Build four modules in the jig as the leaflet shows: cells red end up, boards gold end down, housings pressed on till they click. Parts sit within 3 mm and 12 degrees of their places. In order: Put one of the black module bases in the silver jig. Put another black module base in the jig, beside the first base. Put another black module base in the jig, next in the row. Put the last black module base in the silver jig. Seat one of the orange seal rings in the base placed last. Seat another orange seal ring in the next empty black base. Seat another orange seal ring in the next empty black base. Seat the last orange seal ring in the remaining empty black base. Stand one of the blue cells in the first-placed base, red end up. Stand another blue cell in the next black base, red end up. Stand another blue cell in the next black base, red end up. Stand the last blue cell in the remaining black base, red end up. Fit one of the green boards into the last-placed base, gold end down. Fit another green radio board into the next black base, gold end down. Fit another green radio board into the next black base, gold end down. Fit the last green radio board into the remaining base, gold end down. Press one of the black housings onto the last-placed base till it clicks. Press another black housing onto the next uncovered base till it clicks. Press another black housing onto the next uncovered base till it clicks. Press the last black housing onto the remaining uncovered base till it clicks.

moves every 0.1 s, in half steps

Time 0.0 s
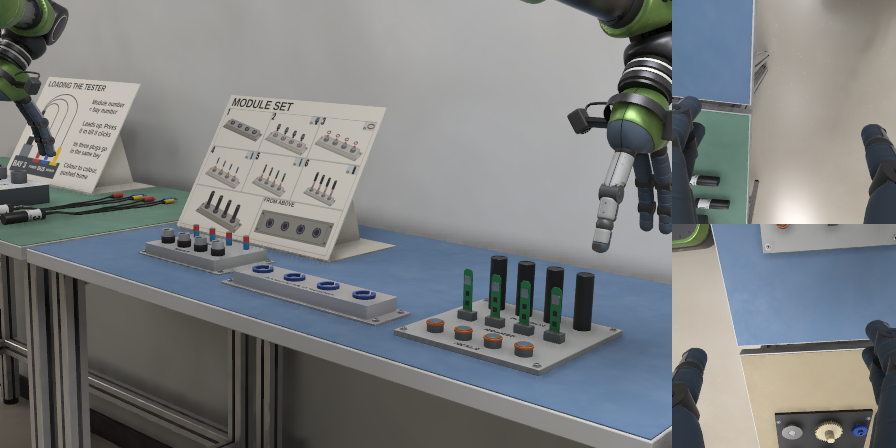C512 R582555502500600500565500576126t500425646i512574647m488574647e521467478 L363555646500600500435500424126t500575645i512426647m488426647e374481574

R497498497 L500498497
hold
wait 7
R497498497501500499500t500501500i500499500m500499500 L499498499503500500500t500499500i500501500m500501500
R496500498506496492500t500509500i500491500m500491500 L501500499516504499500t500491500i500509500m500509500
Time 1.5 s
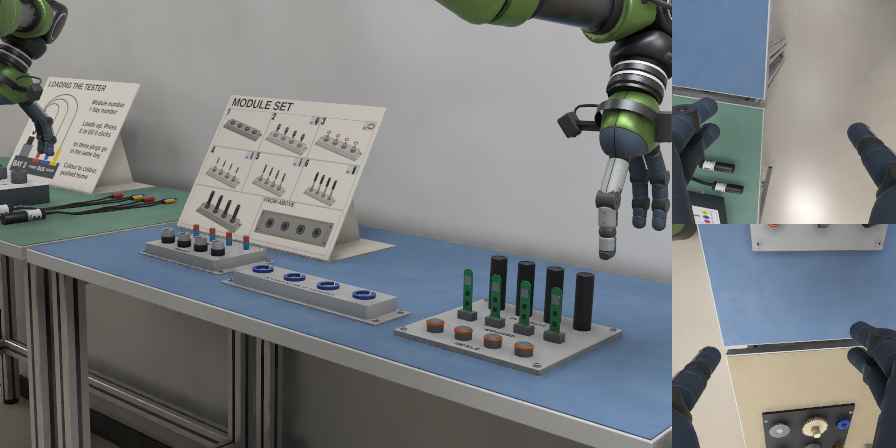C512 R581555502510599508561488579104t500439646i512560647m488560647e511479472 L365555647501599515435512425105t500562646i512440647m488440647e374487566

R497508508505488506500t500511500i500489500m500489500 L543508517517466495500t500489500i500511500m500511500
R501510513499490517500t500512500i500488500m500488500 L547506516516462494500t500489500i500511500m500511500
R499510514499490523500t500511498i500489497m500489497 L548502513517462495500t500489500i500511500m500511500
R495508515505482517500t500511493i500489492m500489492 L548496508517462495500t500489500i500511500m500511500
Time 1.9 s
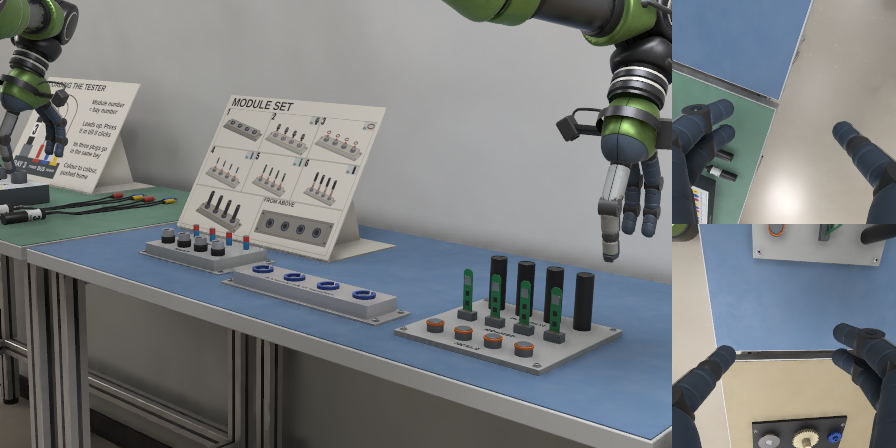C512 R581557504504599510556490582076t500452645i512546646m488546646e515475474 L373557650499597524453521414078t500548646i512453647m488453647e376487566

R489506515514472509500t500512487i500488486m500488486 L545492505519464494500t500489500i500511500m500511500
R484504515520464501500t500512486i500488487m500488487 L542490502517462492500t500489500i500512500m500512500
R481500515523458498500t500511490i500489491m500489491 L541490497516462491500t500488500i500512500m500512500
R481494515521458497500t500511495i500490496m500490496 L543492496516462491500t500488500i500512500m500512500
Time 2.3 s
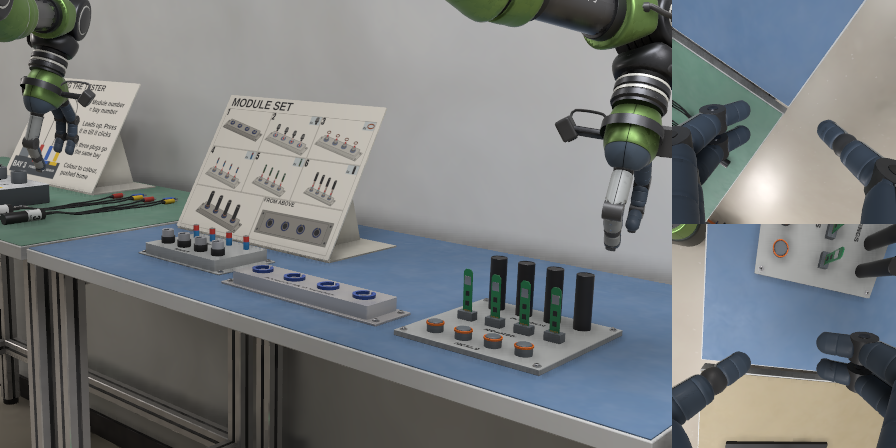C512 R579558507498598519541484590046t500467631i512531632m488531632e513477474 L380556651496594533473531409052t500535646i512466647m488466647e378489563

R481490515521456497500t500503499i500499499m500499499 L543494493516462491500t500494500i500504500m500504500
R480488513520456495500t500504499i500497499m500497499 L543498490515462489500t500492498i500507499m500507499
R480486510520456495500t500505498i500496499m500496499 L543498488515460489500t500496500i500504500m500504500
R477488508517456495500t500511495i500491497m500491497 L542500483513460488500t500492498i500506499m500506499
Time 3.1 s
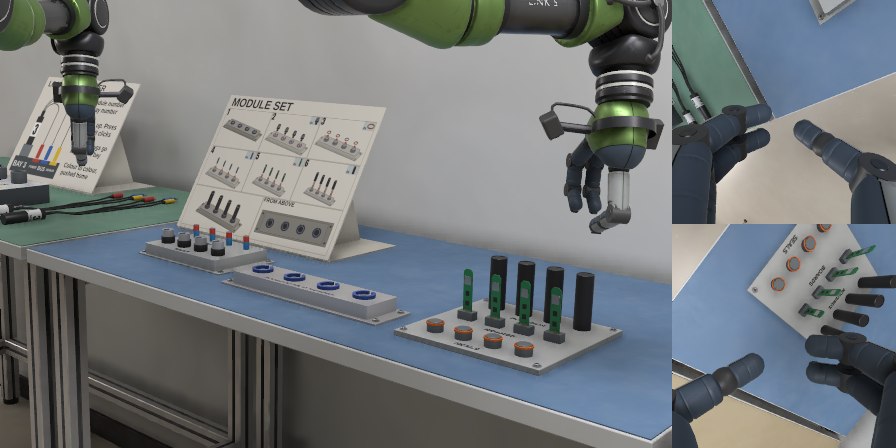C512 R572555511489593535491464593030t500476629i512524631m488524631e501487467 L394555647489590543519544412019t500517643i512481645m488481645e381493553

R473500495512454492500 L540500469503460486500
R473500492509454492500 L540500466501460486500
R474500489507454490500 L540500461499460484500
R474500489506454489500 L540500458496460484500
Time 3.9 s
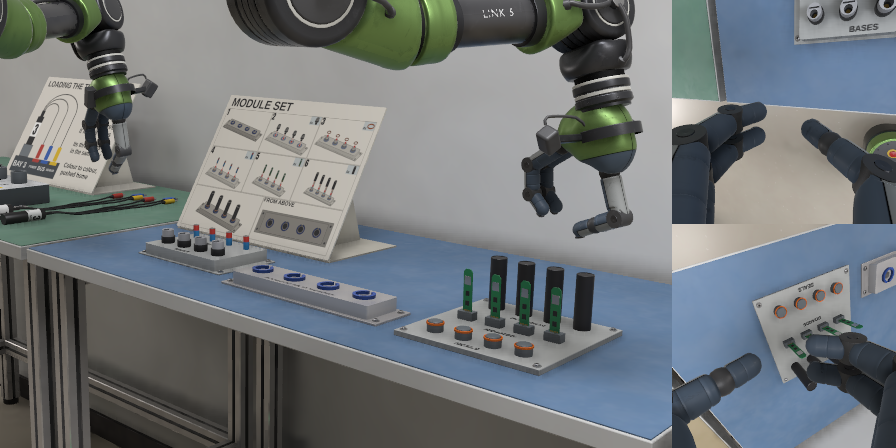C512 R563555508480592533442461572032t500475629i512524631m488524631e488494461 L408555634486593535563535431029t500523645i512477647m488477647e381497544

R475498479499456487500 L542500445488462484500
R477498478498454486500 L541498444487464482500
R477500475498454486500 L542500442485464484500
R478500474496454484500 L542500439484464482500
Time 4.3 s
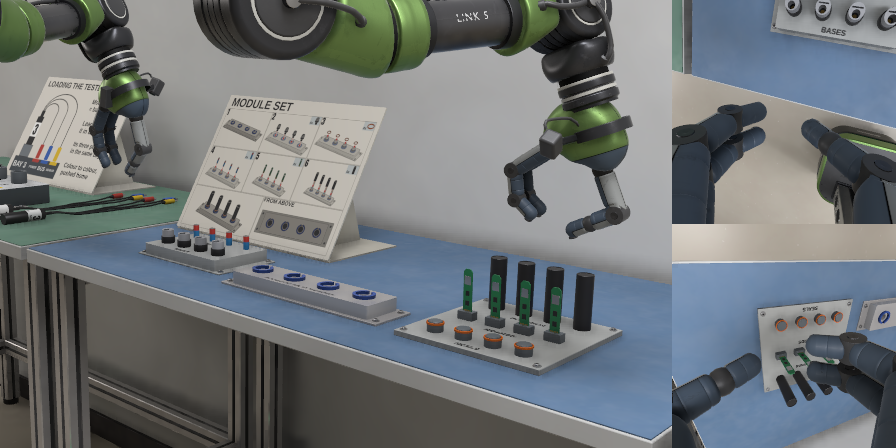C512 R560555504479594527422467554032t500475629i512524631m488524631e482497458 L415556625488596525580524444029t500523645i512477647m488477647e381498539

R480500472495456483500 L542500437481464482500
R481500471492456483500 L542498437479466484500
R483498470491458481500 L542500437478468482500
R486498470491458481500 L539500439478470485500
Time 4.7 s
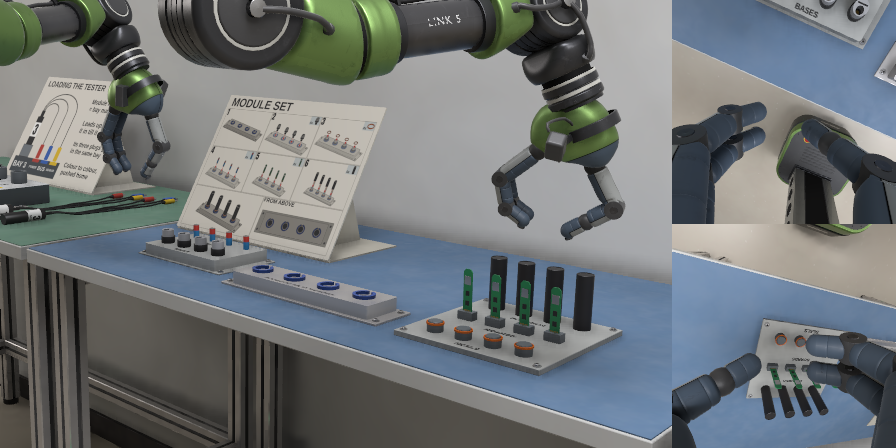C512 R557556500483597518408477533032t500475629i512524631m488524631e475499454 L423556615494599512591511460029t500523645i512477647m488477647e380499534

R487500468490458480500 L535500443479474486500
R489500467488458481500 L527498456485480489500
R489500467487460480500 L518498470490486493500
R490500468487462480500 L509500483493492495500
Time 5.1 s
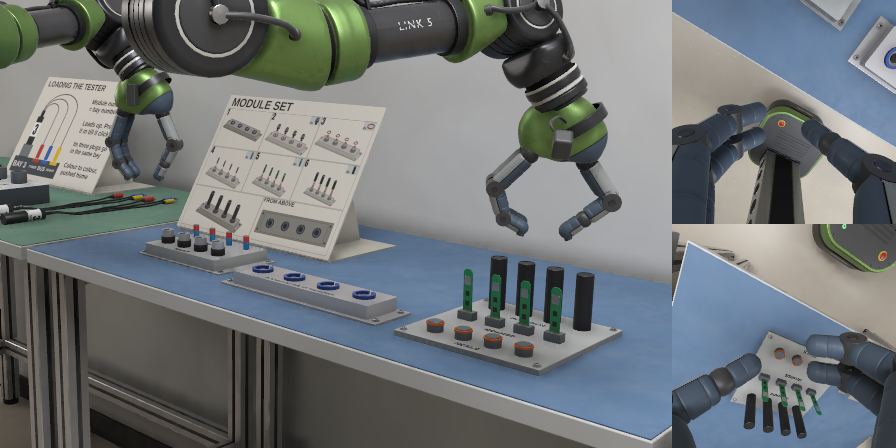C512 R555556494490599508401489511032t500475629i512524631m488524631e467500450 L428556606499600502596501471029t500523645i512477647m488477647e379500530

R490500471488466481500 L503500492
R494498479489474485500 L500500497499500499500
R496500484493482490500
R499498490496490493500
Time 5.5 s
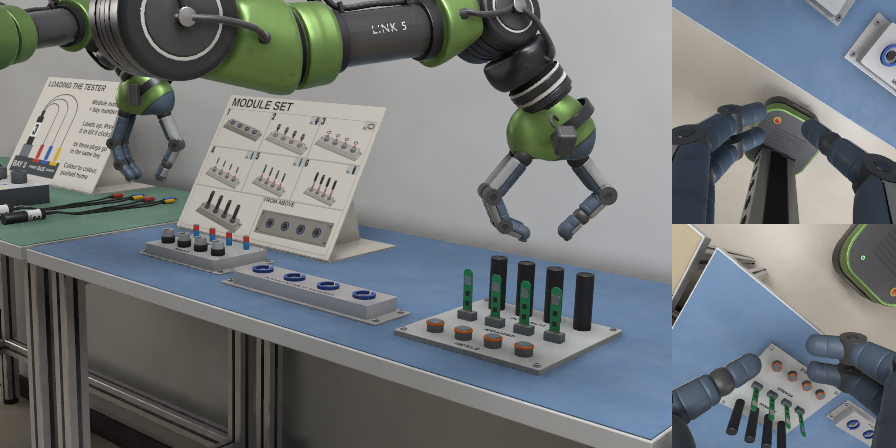C512 R554556490499600501400499495032t500475629i512524631m488524631e462501447 L429556606500600500596500473029t500523645i512477647m488477647e379500530

hold
hold
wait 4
R496500498 L497498497
hold
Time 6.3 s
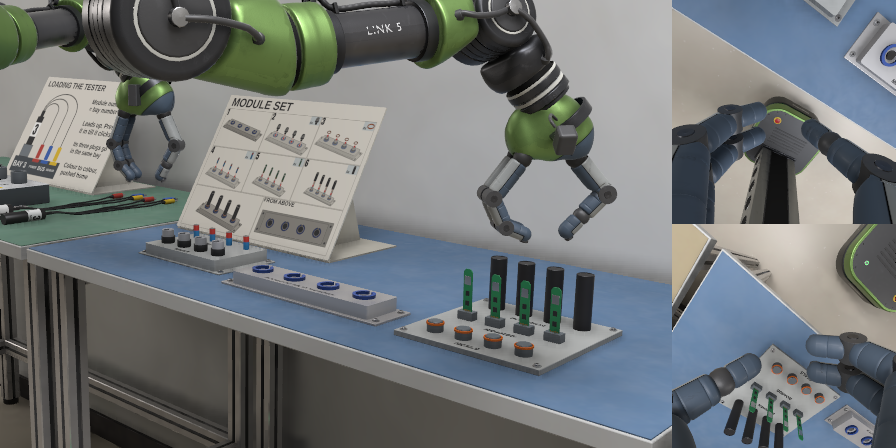C512 R554556490500600500400500493032t500475629i512524631m488524631e461501446 L429556606500600500596500472029t500523645i512477647m488477647e379500530

hold
R497498497
L499498499
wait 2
B503502500
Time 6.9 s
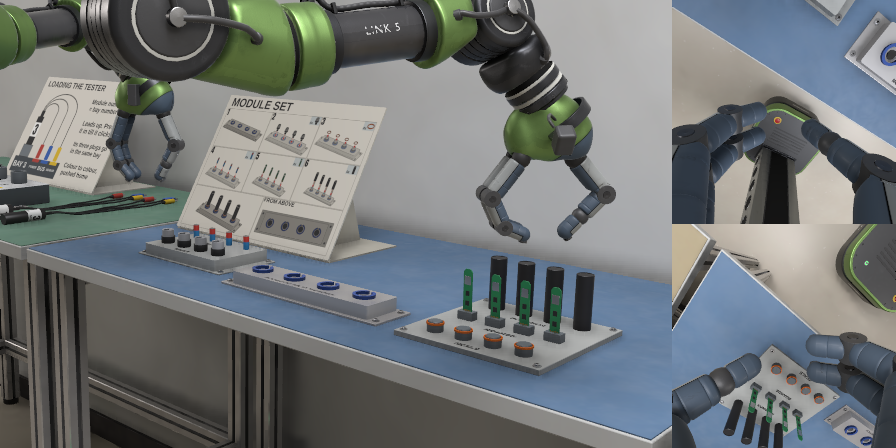C512 R554556489500600500400500493032t500475629i512524631m488524631e461501446 L429556605500600500596500473029t500523645i512477647m488477647e379500530

B510508498
B521517497
B533526495
B542533494
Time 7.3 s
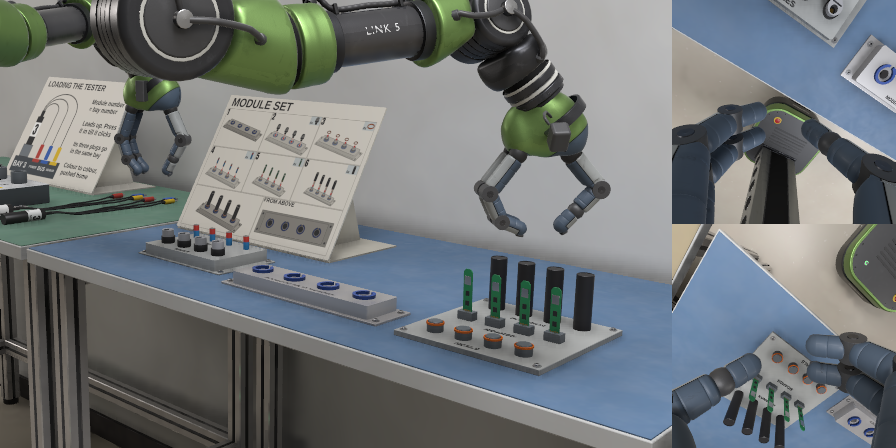C512 R555556499500600501400500494032t500475629i512524631m488524631e461501456 L431555616500600501596500471029t500523645i512477647m488477647e380500540

B547538493
B549539493
B549538493
B545535493
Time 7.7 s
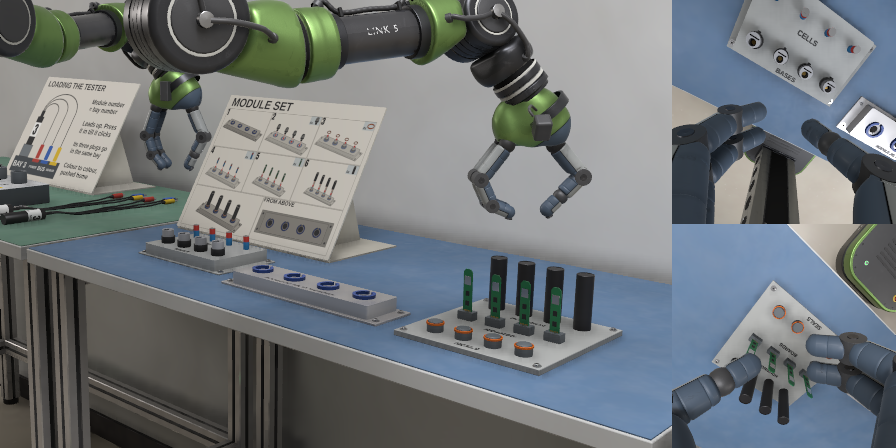C512 R557556524500600500400500496032t500475629i512524631m488524631e462501480 L435556644500600500595500470029t500523645i512477647m488477647e383500566

R499498490 B538530494
B529523496
B518514498
hold
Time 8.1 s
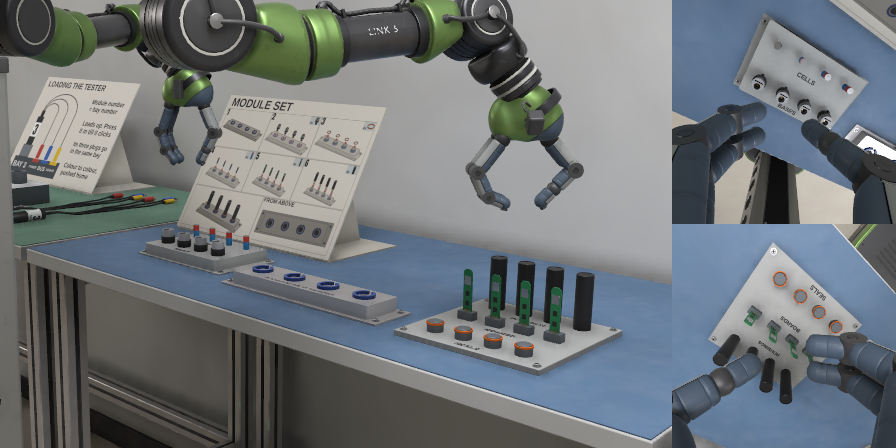C512 R558556536500600500400500497032t500475629i512524631m488524631e463501495 L437556657500600500595500469029t500523645i512477647m488477647e385500582

hold
hold
hold
hold
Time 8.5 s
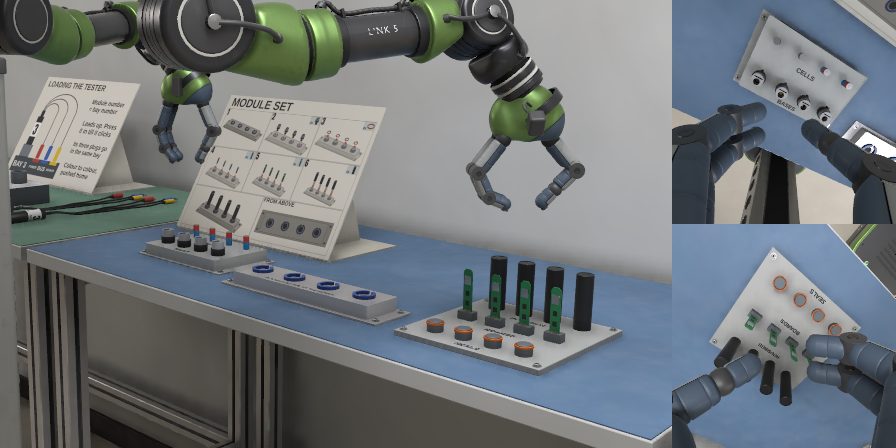C512 R558556534500600501400500497032t500475629i512524631m488524631e463501495 L437555655500600500595500469029t500523645i512477647m488477647e385500582

hold
hold
hold
hold
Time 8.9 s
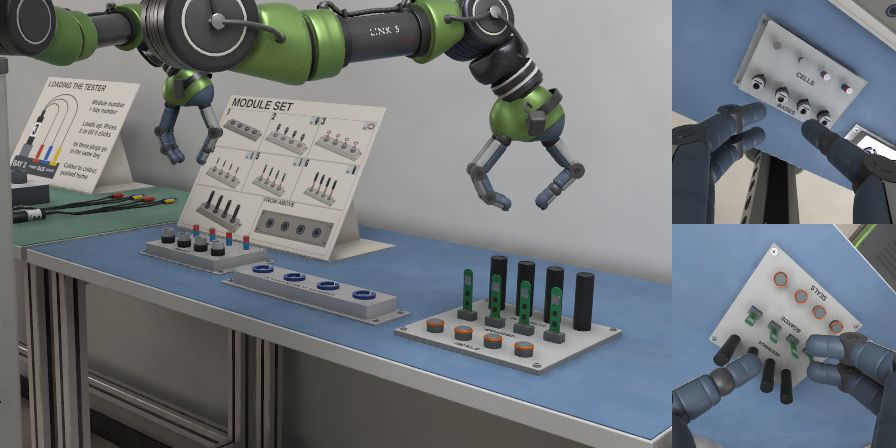C512 R558556535500600500400500497032t500475629i512524631m488524631e463501496 L438556656500600500595500469029t500523645i512477647m488477647e385500583

hold
hold
hold
hold
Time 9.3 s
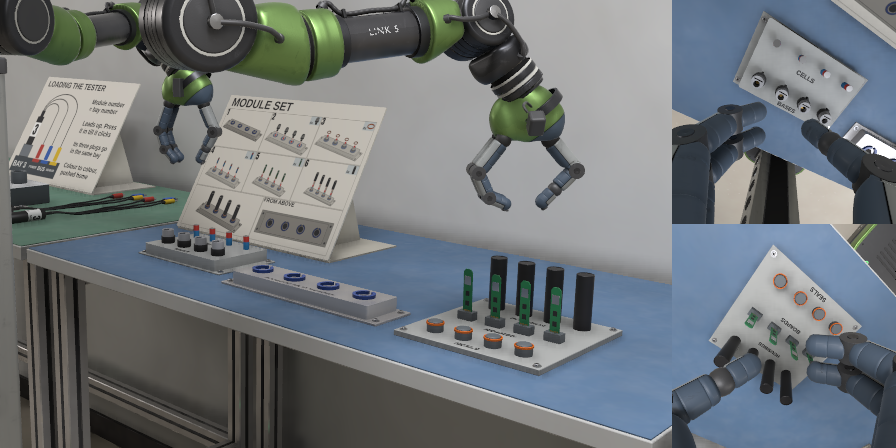C512 R558556535500600500400500497032t500475629i512524631m488524631e463501496 L438556656500600500595500469029t500523645i512477647m488477647e385500583

L496508501
L490520501
L482540504
L473562507
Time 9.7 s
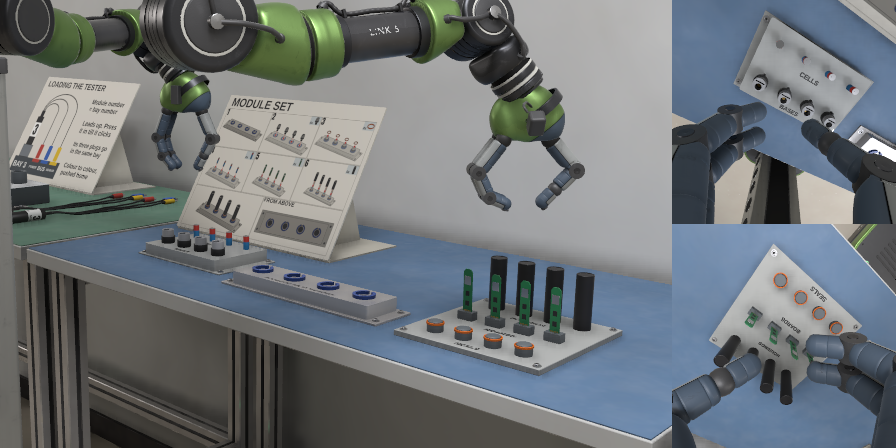C512 R558556535500600500400500497032t500475629i512524631m488524631e463501496 L436560656500600500595500469029t500523645i512477647m488477647e385500583

L466584511
L462600513
L463600514500498500500
L469590511
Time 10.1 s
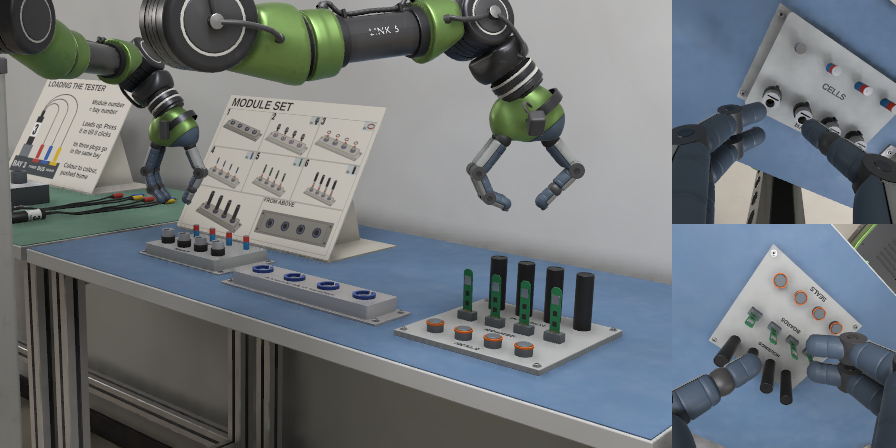C512 R558556535500600500400500497032t500475629i512524631m488524631e463501496 L430576659500600499595500469029t500523645i512477647m488477647e385500585

L476568507
L486546503501500501500
L493524499
hold
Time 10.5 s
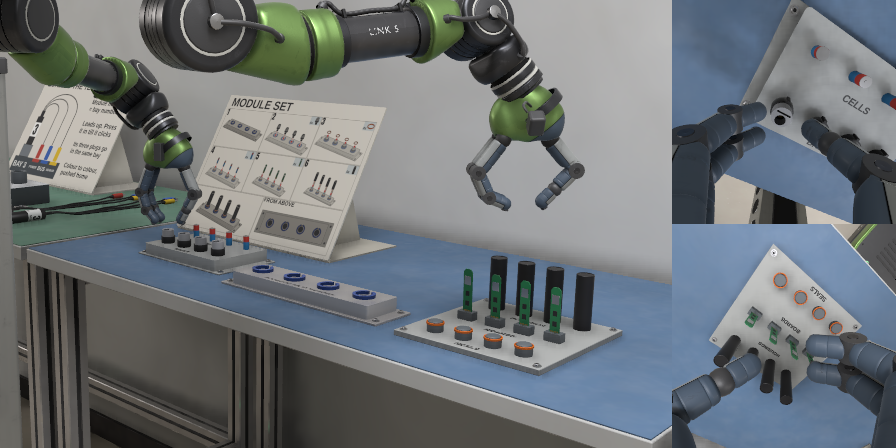C512 R558556535500600500400500497032t500475629i512524631m488524631e463501496 L428584660500600500595500469029t500523645i512477647m488477647e385499588

hold
hold
L499508499
L499518499
L499526499
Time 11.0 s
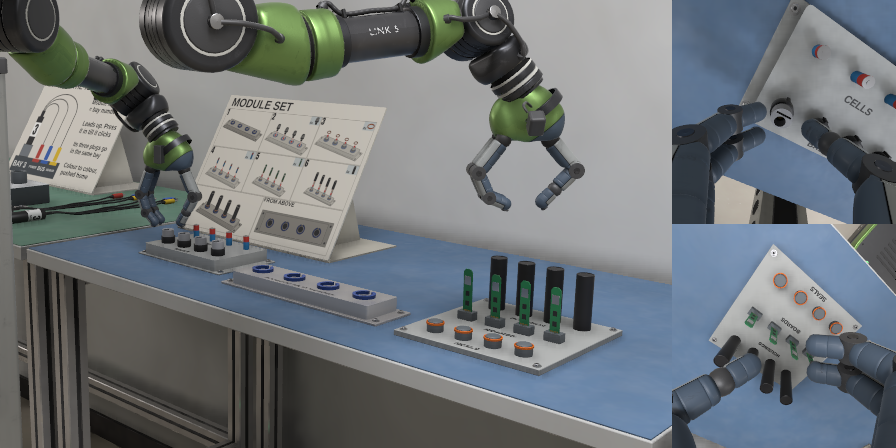C512 R558556535500600500400500497032t500475629i512524631m488524631e463501496 L428585659500600500595500469029t500523645i512477647m488477647e385499588

L499528499
L499522499
L499514499
hold
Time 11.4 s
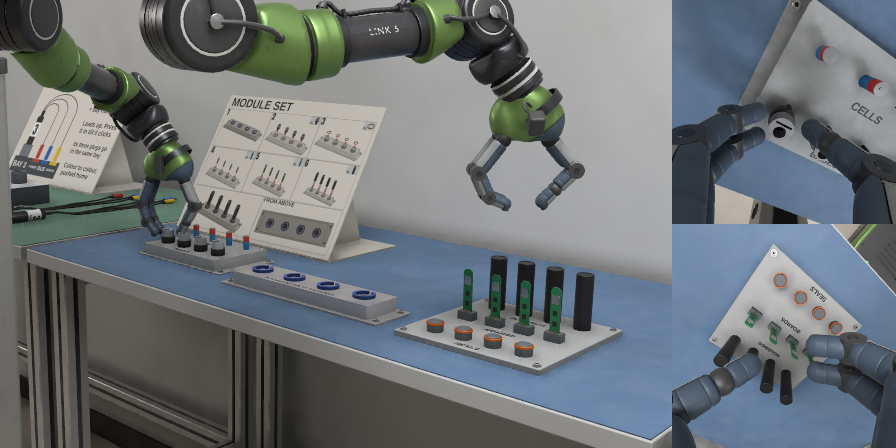C512 R558556535500600500400500497032t500475629i512524631m488524631e463501496 L428589660500600500595500469029t500523645i512477647m488477647e386499590

L499502499
hold
Lt500496500i500506500m500506500
hold
Lt500496500
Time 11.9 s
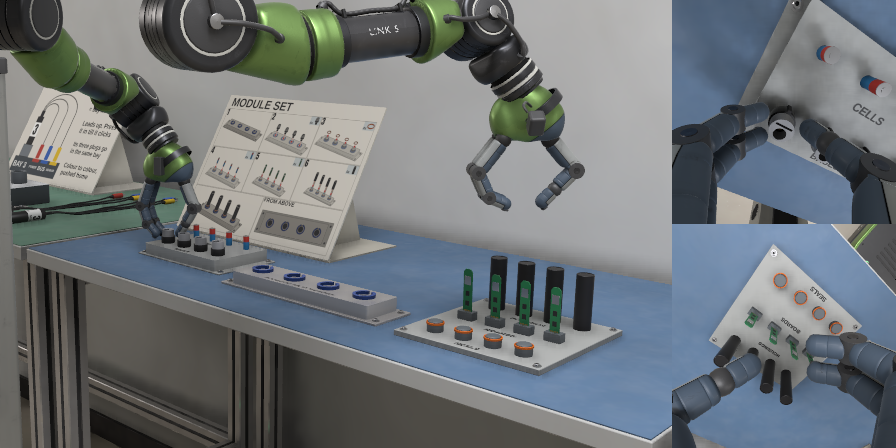C512 R558556535500600500400500497032t500475629i512524631m488524631e463501496 L428590660500600500595500469023t500521645i512481647m488481647e386499590

Lt500496501i500506500m500506500
Lt500496500i500506500m500506500
Lt500495500i500506500m500506500
Li500506500m500506500
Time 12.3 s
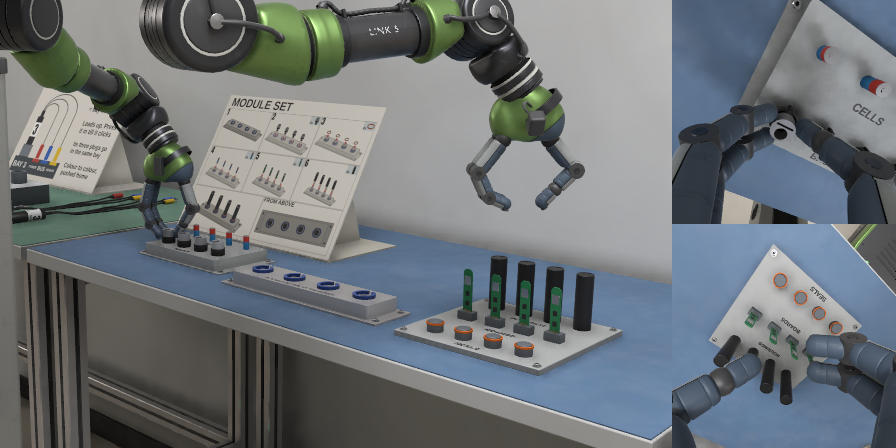C512 R558556535500600500400500497032t500475629i512524631m488524631e463501496 L428590660500600500595500469014t500517646i512486647m488486647e386499590

Lt500498499i500502499m500502499
Lt500494498i500504498m500504498
Lt500491496i500506497m500506497
hold
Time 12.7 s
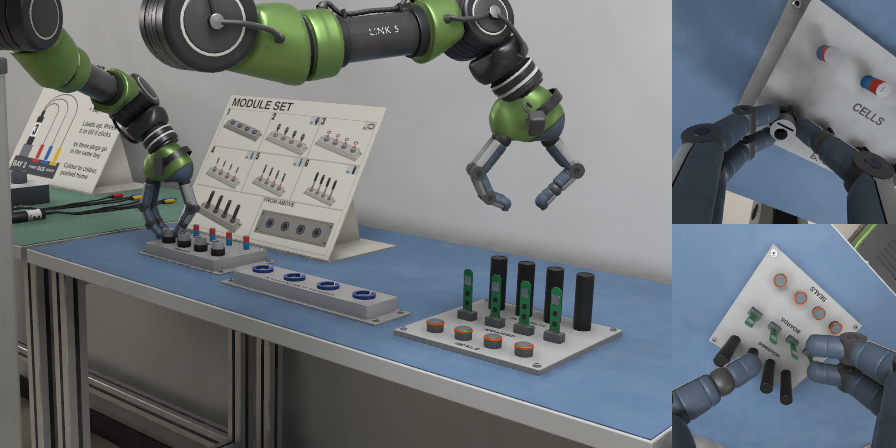C512 R558556535500600500400500497032t500475629i512524631m488524631e463501496 L428590660500600500595500469012t500516646i512488647m488487647e386499590

Lm500507498
Lm500507497
hold
hold
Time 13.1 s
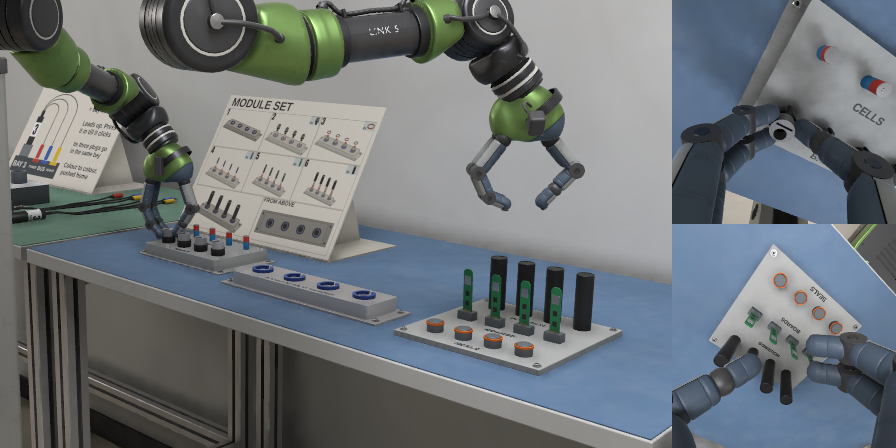C512 R558556535500600500400500497032t500475629i512524631m488524631e463501496 L428590660500600500595500469011t500516645i512488647m488487647e386499590

L499488499
L499478499
L499462499
L501450496
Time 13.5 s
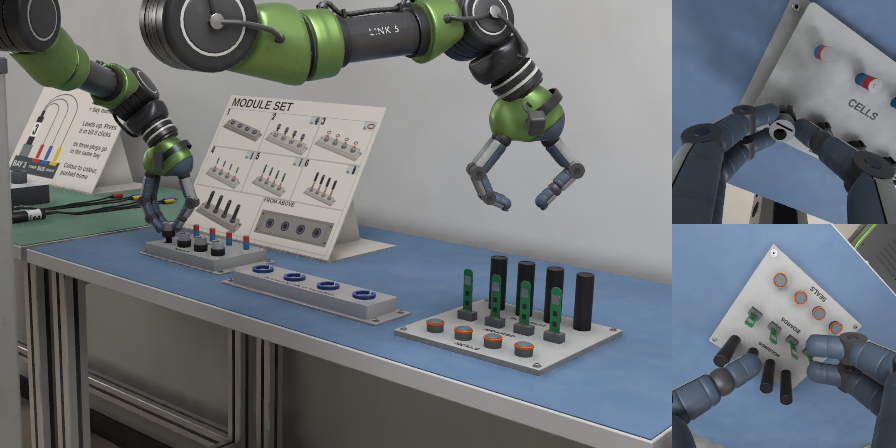C512 R558556535500600500400500497032t500475629i512524631m488524631e463501496 L428586660500600500595500469011t500516645i512488647m488487647e385499589

L514444483
L531446466
L555462439
L576476421
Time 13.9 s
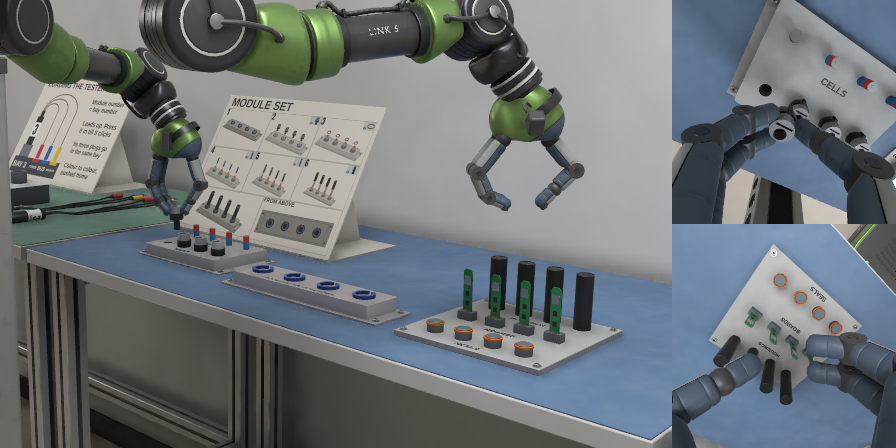C512 R558556535500600500400500497032t500475629i512524631m488524631e463501496 L434578654499600500595501469011t500516645i512488647m488487647e384500583

L589490405
L595496400
L596500398500502500500
L596504395
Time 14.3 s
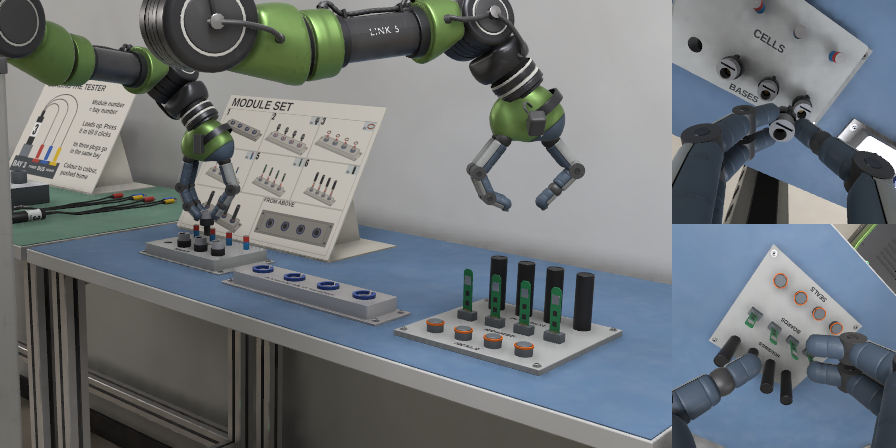C512 R558556535500600500400500497032t500475629i512524631m488524631e463501496 L450577637498600500595502469011t500516645i512488647m488487647e383501576

L596504398
L596504398
L596504398500500500500
L596504398499502501500
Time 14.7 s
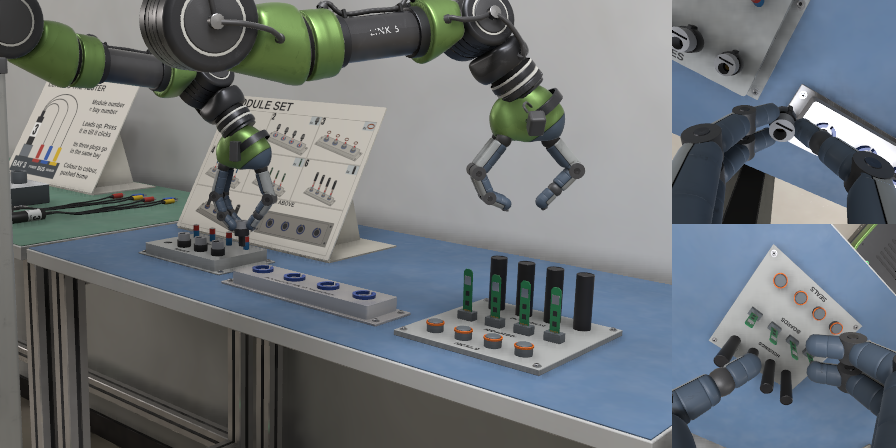C512 R558556535500600500400500497032t500475629i512524631m488524631e463501496 L466578621498600501595503468011t500516645i512488647m488487647e384501574

L598504397
L598502397
L598502397
L596502398500500500500
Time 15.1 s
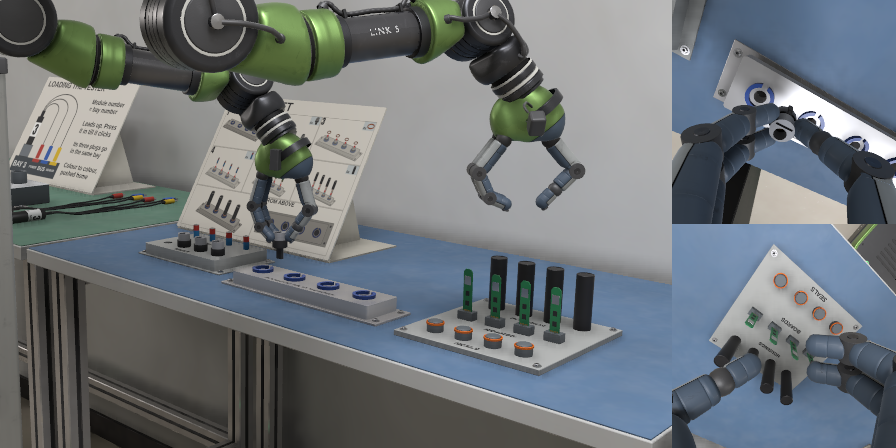C512 R558556535500600500400500497032t500475629i512524631m488524631e463501496 L482579604496600500595503468011t500516645i512488647m488487647e390500575

L596502398
L596502398500502500500
L596502398
L595502400
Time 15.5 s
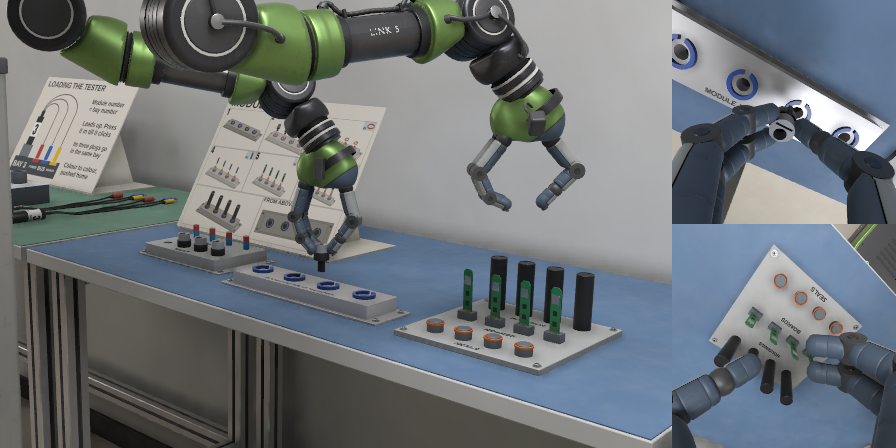C512 R558556535500600500400500497032t500475629i512524631m488524631e463501496 L499580587496600501594504467011t500516645i512488647m488487647e402498575

L588504407t500493498i500507497
L576508418
L554512441
L531516463500500500500
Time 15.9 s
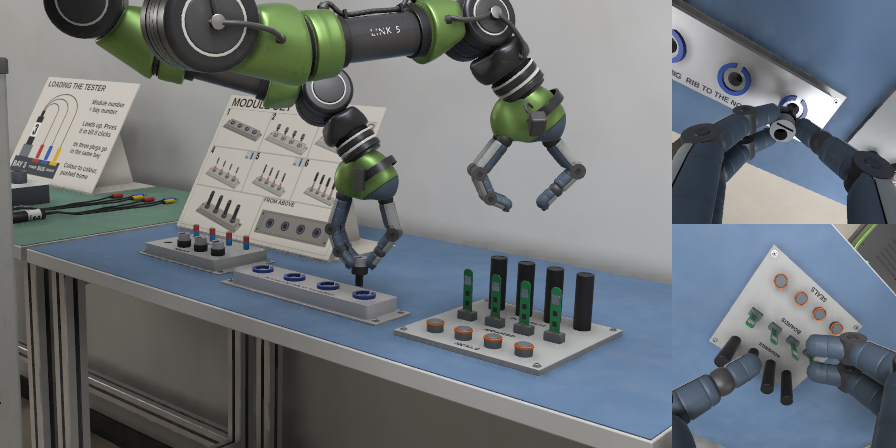C512 R558556535500600500400500497032t500475629i512524631m488524631e463501496 L511582574496600501594504467011t500516645i512488646m488487647e415494573

L513512482
hold
hold
hold
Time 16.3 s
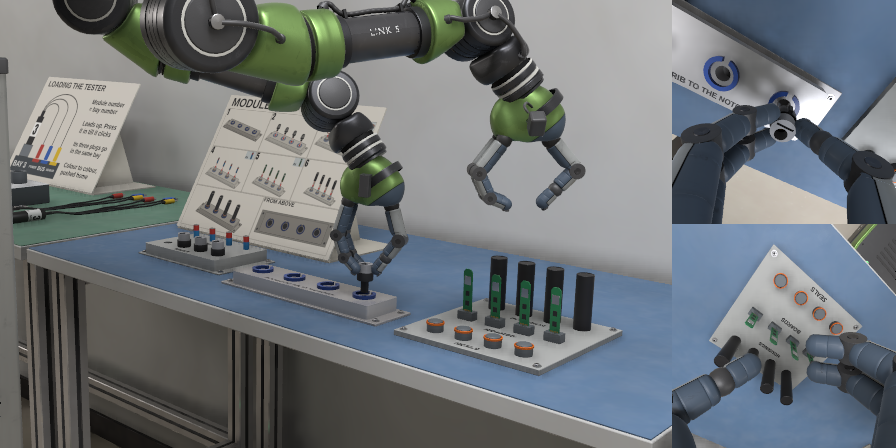C512 R558556535500600500400500497032t500475629i512524631m488524631e463501496 L512583573495600501594505467011t500516645i512488646m488487647e419492572

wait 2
L497502503500500497500
L496506504499500496500
L496512504
L496512501
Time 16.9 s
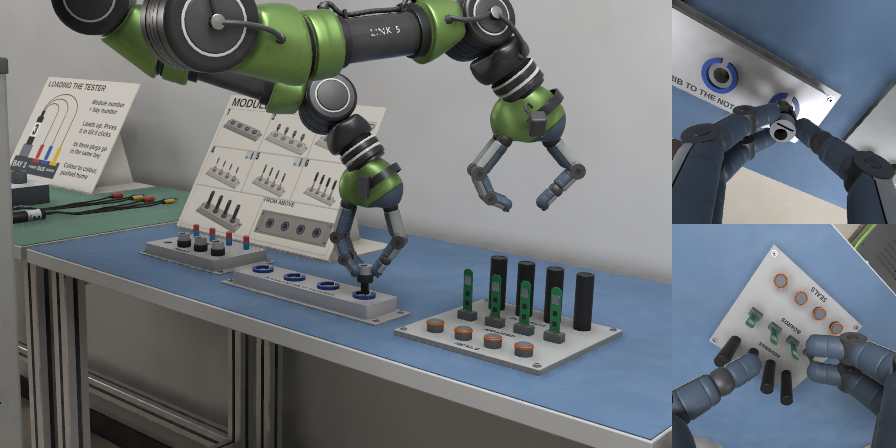C512 R558556535500600500400500497032t500475629i512524631m488524631e463501496 L512584573497600500594503467011t500516645i512488646m488487647e418493573

L497512500
L497512500
L499512501
L497514500
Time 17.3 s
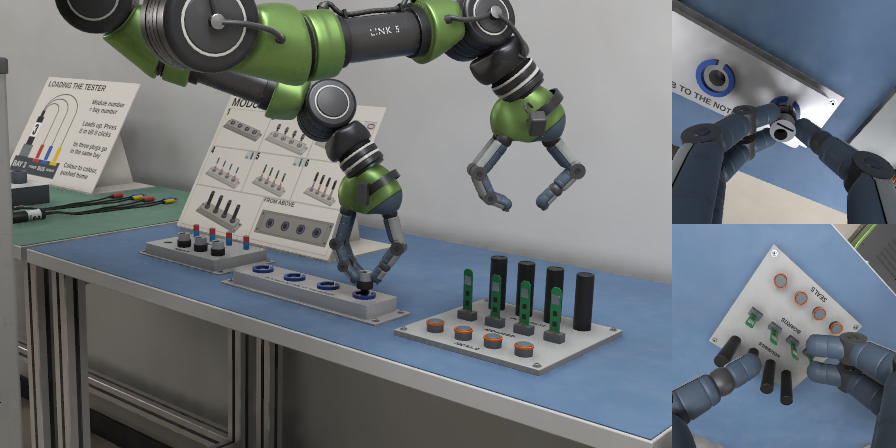C512 R558556535500600500400500497032t500475629i512524631m488524631e463501496 L512586573497600500594503467011t500516645i512488646m488487647e419492573

L497510500
L496508499
L497504500
L497504500
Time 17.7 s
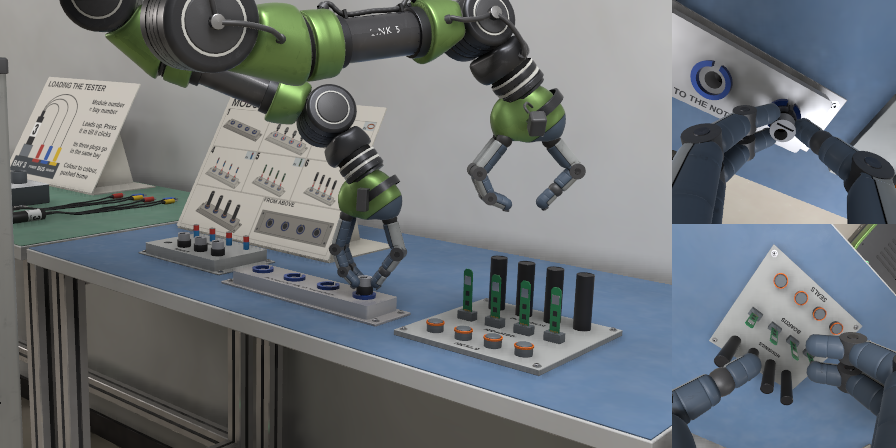C512 R558556535500600500400500497032t500475629i512524631m488524631e463501496 L512588573497600500594503467011t500516645i512488646m488487647e421491573

L497506500
L497506500
hold
hold
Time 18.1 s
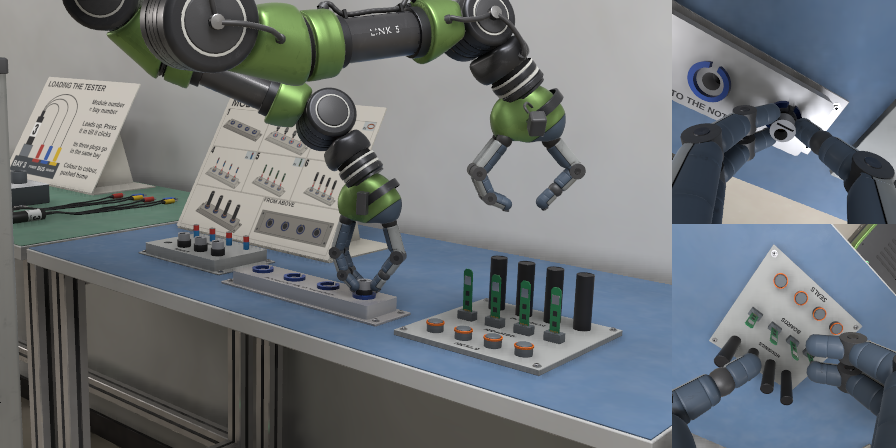C512 R558556535500600500400500497032t500475629i512524631m488524631e463501496 L512589573497600500594503467011t500516645i512488646m488487647e421491573

L497500500
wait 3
Lt500496499i500503499m500503499
Lt500499500i500500501m500500501
Lt500502500i500498500m500498500
Lt500503500i500497500m500497500
L497500500t500504499i500496499m500496499
Lt500506500i500492500m500493500
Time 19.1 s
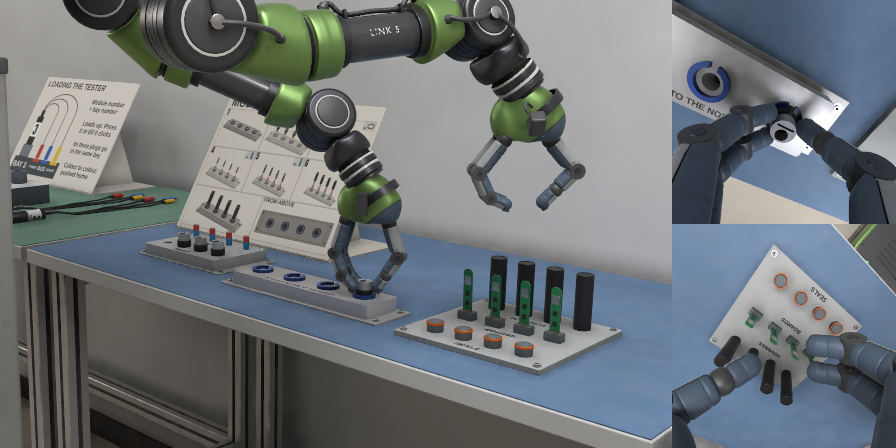C512 R558556535500600500400500497032t500475629i512524631m488524631e463501496 L512590573497600500594503467017t500519645i512485646m488485647e421491573

hold
Lt500502500m500496500
L497494500i500498500
L497490500t500499500
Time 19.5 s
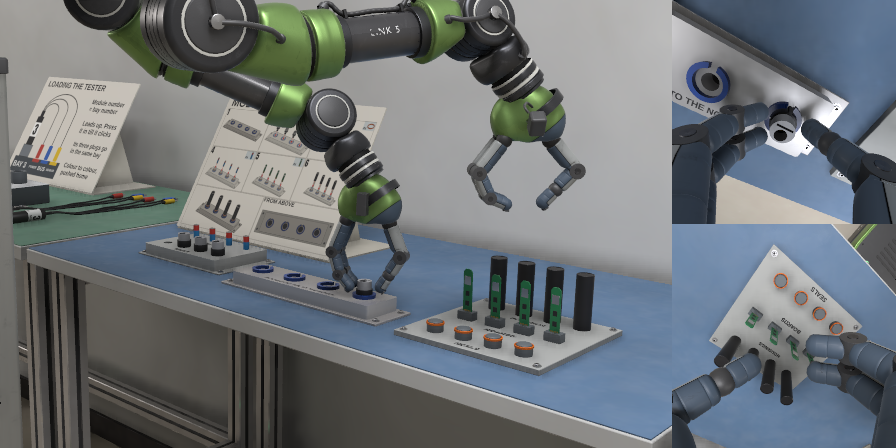C512 R558556535500600500400500497032t500475629i512524631m488524631e463501496 L512589573497600500594503467027t500523645i512479647m488479647e421491573

L497482500
L497474500
L490468507t500501500i500499500m500499500
L477466520
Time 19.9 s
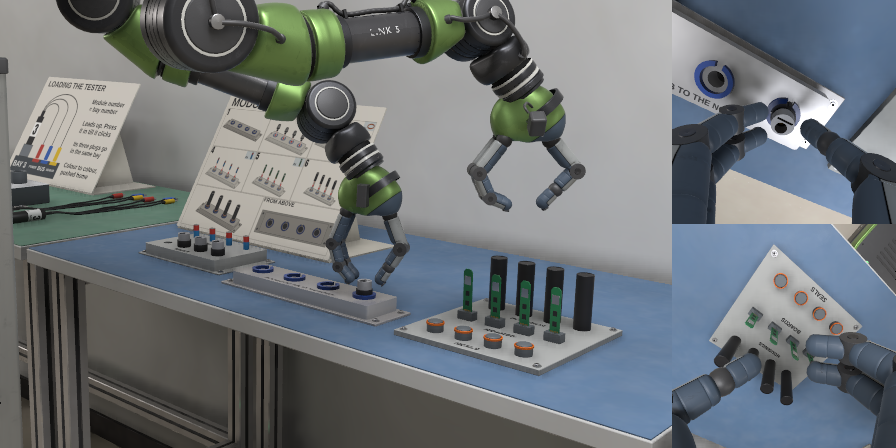C512 R558556535500600500400500497032t500475629i512524631m488524631e463501496 L512586573497600500594503467027t500522645i512479647m488479647e419492573

L455470542
L432480568m500499500
L414490586
L404496596
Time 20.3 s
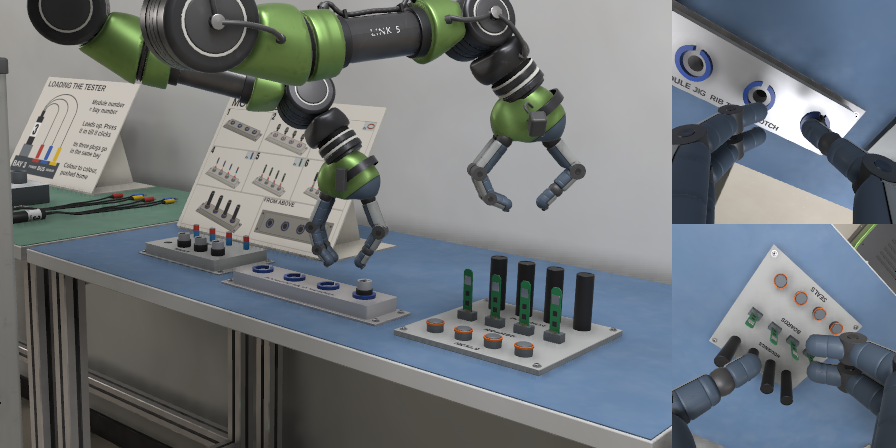C512 R558556535500600500400500497032t500475629i512524631m488524631e463501496 L503582583497600500594502467029t500523645i512478647m488478647e407497574

L401496599501498499500
L400498600
L400498600
L400498600500500500500
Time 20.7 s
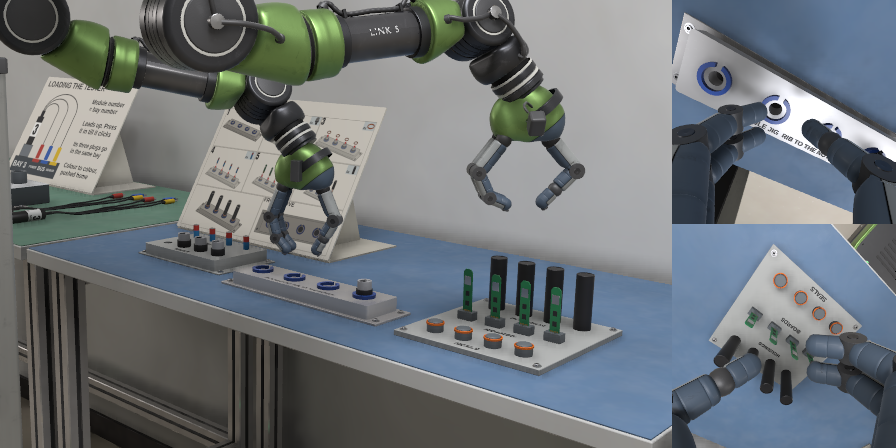C512 R558556535500600500400500497032t500475629i512524631m488524631e463501496 L487582600498600500595502468029t500523645i512478647m488478647e394500575

L400498600
L400498600500498500500
L400500600501498499500
L400498600
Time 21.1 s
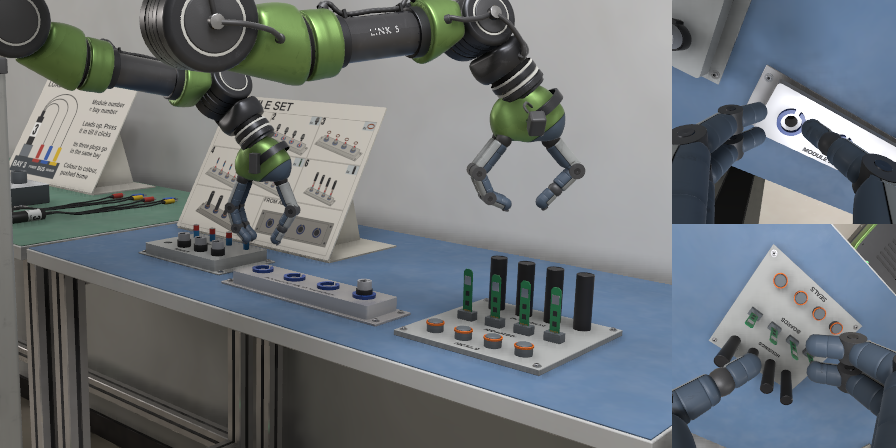C512 R558556535500600500400500497032t500475629i512524631m488524631e463501496 L470582616499600500595501468029t500523645i512478647m488478647e386501575

L401498599
L402498600
L401500602501498501500
L401500602
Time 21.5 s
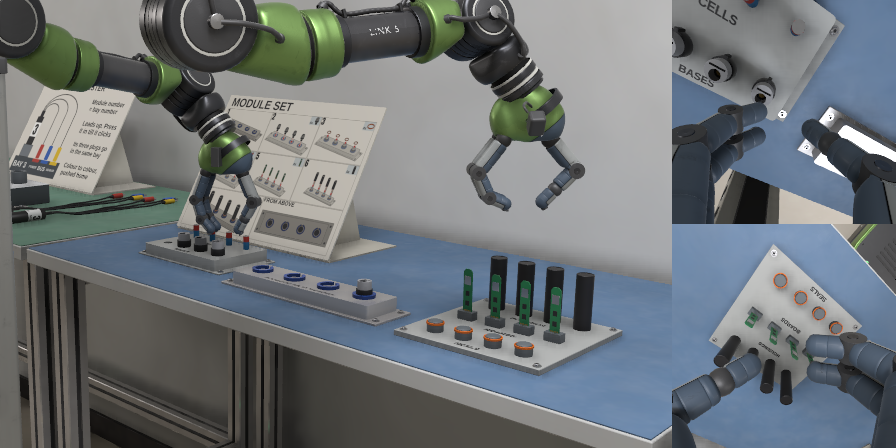C512 R558556535500600500400500497032t500475629i512524631m488524631e463501496 L454582633500600500595500469029t500523645i512478647m488478647e384501575

L404500596500498500500
L412502588
L429506571
L452512548501500501500
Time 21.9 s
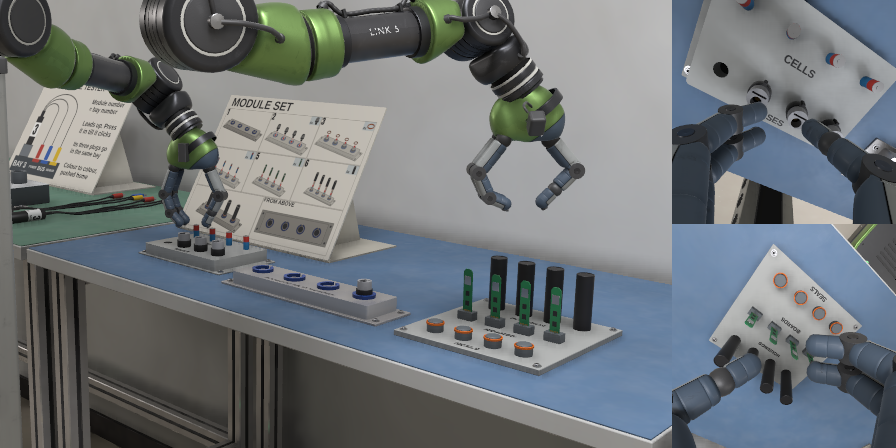C512 R558556535500600500400500497032t500475629i512524631m488524631e463501496 L440582648501600500595499469029t500523645i512478647m488478647e385500580

L473512527
L487510510
hold
hold
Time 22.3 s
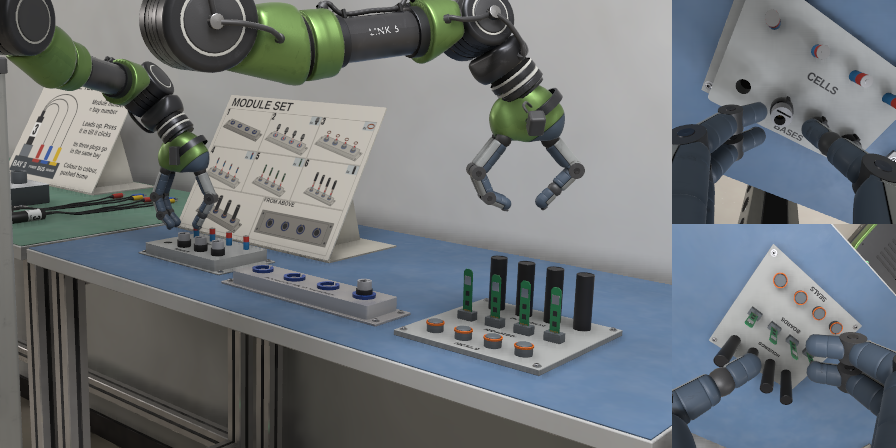C512 R558556535500600500400500497032t500475629i512524631m488524631e463501496 L436584652500600500595500469029t500523645i512478647m488478647e385500583

hold
L499508499
L499518499
L500524500499500501500
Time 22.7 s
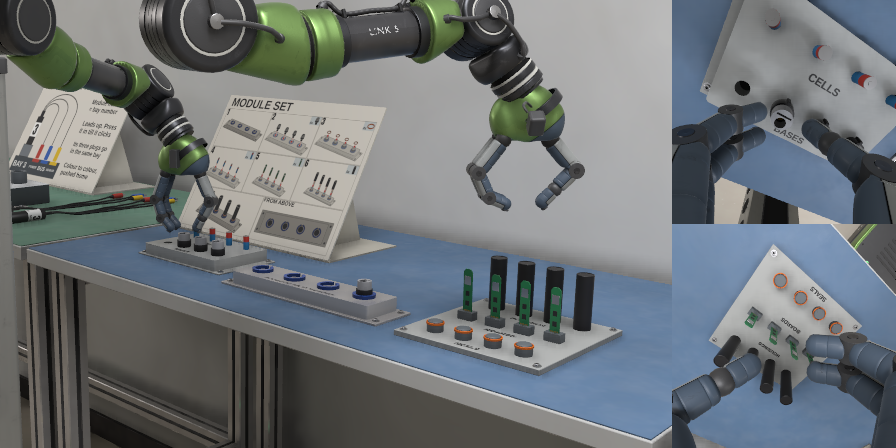C512 R558556535500600500400500497032t500475629i512524631m488524631e463501496 L436586652500600500595500469029t500523645i512478647m488478647e385500583

L499526499
L499520499
L499514499
hold
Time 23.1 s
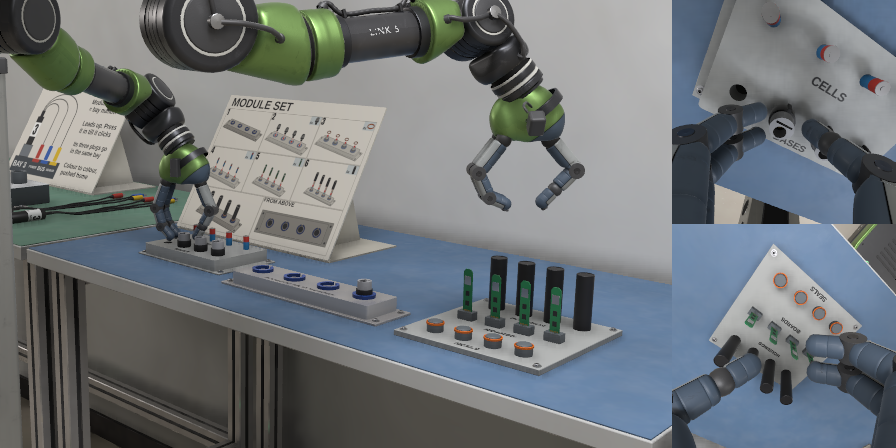C512 R558556535500600500400500497032t500475629i512524631m488524631e463501496 L436589652500600499595500469029t500523645i512478647m488478647e386500585

hold
hold
Lt500496500i500504500m500504500
Lt500495500i500505500m500505500
Li500505500m500505500
